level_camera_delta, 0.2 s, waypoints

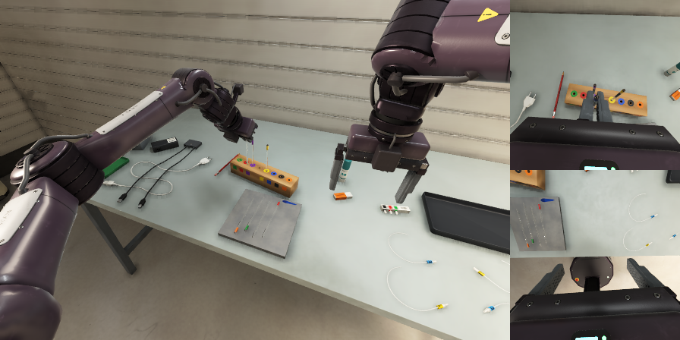R 214 297 317, 0 100 0, 95 0 -30, 110. L -24 370 635, 32 75 58, 88 0 -48, 5. Camera 1353, 0 62 78, 100 0 0

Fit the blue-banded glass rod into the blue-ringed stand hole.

R501500501500500500500 L538501479500504500501
